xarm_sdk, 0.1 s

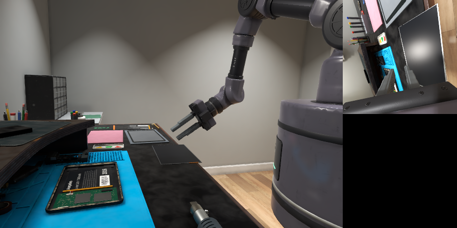R 515 -118 836, 60 56 -57, -42 -39 -82, 28. Camera 132 582 1017, 50 -85 -14, -86 -51 3
arm.set_servo_cartesian([514.9, -118.2, 835.7, -125.0, -0.1, -46.8])
arm.set_gripper_position(215)

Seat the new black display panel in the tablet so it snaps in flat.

arm.set_servo_cartesian([514.9, -118.2, 826.8, -125.1, -0.2, -47.0])
